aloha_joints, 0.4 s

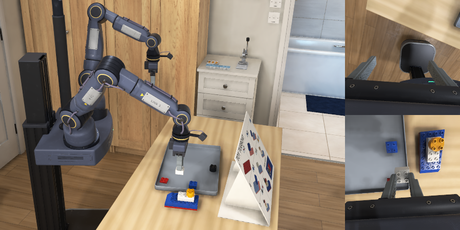R joints 24 33 9 87 -29 58 9, 496 -375 941, 0 0 -100, -18 -98 0, 24. L joints -15 6 -9 110 -21 68 15, 375 234 1069, 0 0 -100, 0 -100 0, 110. Torso joints 539. Camera 413 -1752 1798, 3 91 -42, 100 -2 2
[-0.270, 0.103, -0.159, 1.916, -0.358, 1.188, 0.257, 1.00, 0.417, 0.578, 0.161, 1.513, -0.500, 1.008, 0.155, 0.22, 0.539]

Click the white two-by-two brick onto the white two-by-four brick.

[-0.269, 0.104, -0.159, 1.917, -0.359, 1.185, 0.257, 1.00, 0.567, 0.641, 0.181, 1.340, -0.494, 1.067, -0.036, 0.00, 0.540]
